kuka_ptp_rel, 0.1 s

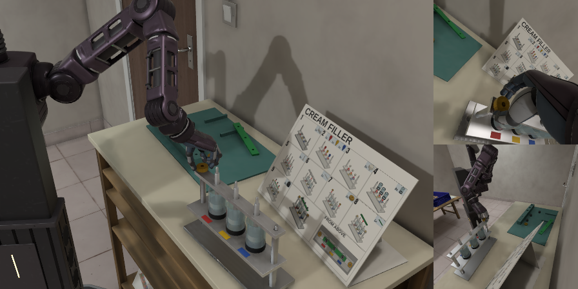R joints 1 131 -145 118 -81 -64 -132, -115 -515 201, -1 0 -100, 28 -96 -1, 30, tips 13 18 105, 20 60 105, 6 61 105, -8 34 56, -18 33 50. Torso joints 706. Base. Camera -1102 -491 862, 85 -5 -52, -7 -100 -1

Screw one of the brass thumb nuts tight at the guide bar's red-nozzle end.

PTP_REL {A1 4.43, A2 2.86, A3 0.08, A4 -2.43, A5 -6.24, A6 2.13, A7 -0.76}
GRIP(29.6)
